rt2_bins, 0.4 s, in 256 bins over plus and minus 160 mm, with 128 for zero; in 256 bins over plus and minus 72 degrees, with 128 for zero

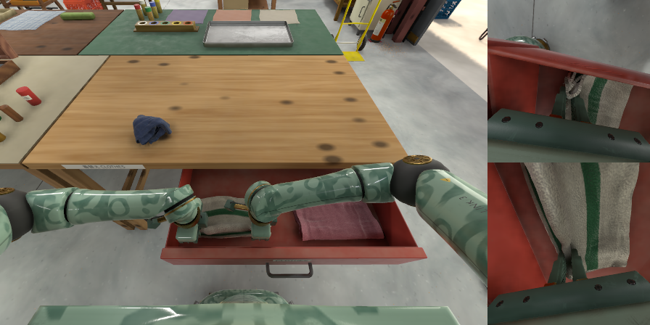R 350 -42 677, 0 3 -100, 100 -1 0, 11. L 342 146 680, 0 0 -100, 100 -1 0, 11. Base. Head 0 54. Camera 170 0 1287, 58 0 -81, 0 -100 0

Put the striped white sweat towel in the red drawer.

0 129 128 127 128 128 128 194 129 128 127 128 128 128 195 128 128 128 128 128
